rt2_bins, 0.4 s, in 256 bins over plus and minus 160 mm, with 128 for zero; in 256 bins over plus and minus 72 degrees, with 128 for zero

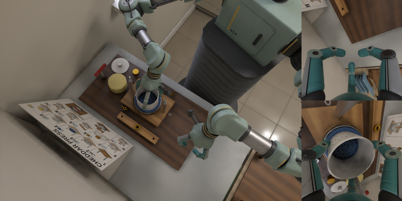R 491 -119 100, 34 10 -94, 88 -40 27, 105, tips 0 -65 147, 51 29 147, -51 28 147. L 510 178 201, 32 -3 -95, -90 -32 -29, 35, tips 0 26 133, 22 -13 133, -22 -13 132. Base. Camera 705 174 1031, -22 -27 -94, -78 63 0

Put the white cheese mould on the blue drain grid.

0 128 128 126 128 128 128 51 130 114 127 143 136 128 112 138 128 128 128 128 128 128 128 192 128 128 128 128 128 128 128 128 128 128 128 128
